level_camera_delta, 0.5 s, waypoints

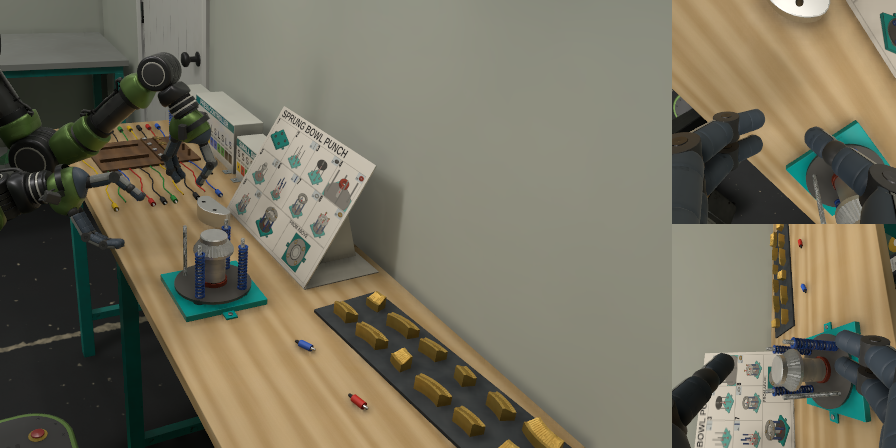R -336 586 1147, 93 35 -14, -38 88 -29, 80, tips 0 -49 145, 12 48 146, -12 48 146. L -271 611 1422, -3 100 4, 96 4 -27, 32, tips 0 25 145, 12 -23 146, -12 -24 146. Base. Camera 783, 4 44 90, 100 -9 0

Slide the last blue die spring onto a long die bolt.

R500500500500500500501t500500500i500500500m500500500 L443500708500459500499t500500500i500501500m500500500 B500500500
